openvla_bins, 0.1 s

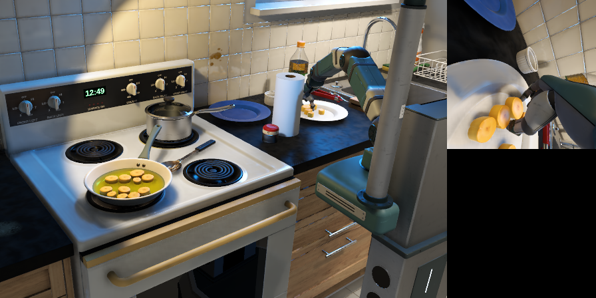R 375 -192 2123, 30 73 61, -58 -36 72, 32, tips 15 14 124, 15 78 125, 6 43 74. Base. Camera 725, 4 -91 -42

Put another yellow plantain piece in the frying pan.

128 128 128 128 128 128 84 128 128 128 128 128 128 128 128 128 128 128 128
